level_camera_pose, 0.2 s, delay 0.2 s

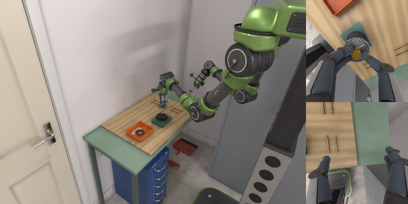R 324 771 1397, -26 91 33, 62 -11 78, 126, tips 0 -75 145, 12 74 147, -12 74 146. L 80 767 1207, 0 100 0, -27 0 96, 18, tips 0 18 146, 12 -17 147, -12 -16 148. Base. Camera 1795, 1 53 85, 100 -2 0
R581693599474591533562489578126t500500500i500500500m500500500 L520692552500600500473500596018t500500500i500500500m500500500 B500500500

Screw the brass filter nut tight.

L520692552500600500543500590001t500487494i500510496m500511495
